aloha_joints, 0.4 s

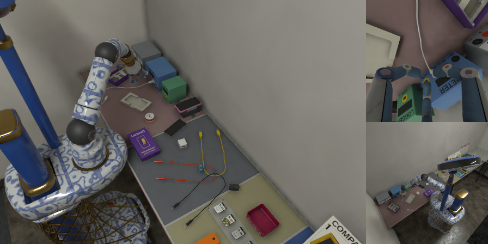R joints -38 50 18 80 -38 38 53, 504 452 98, 33 14 -94, 87 34 35, 27, tips 0 -22 133, 19 11 133, -18 10 133. Torso joints 551. Base. Camera 18 -869 1180, 35 59 -73, 86 -51 0
[-0.656, 0.869, 0.320, 1.395, -0.660, 0.663, 0.932, 0.19, 0.000, -0.022, 0.133, 0.019, 0.011, 0.133, -0.018, 0.010, 0.133, 0.551, 0.000, 0.000, 0.000]

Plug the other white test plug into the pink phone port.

[-0.605, 0.739, 0.512, 1.624, -0.701, 0.627, 0.695, 0.18, 0.000, -0.022, 0.133, 0.018, 0.010, 0.133, -0.018, 0.010, 0.133, 0.550, 0.000, 0.000, 0.000]
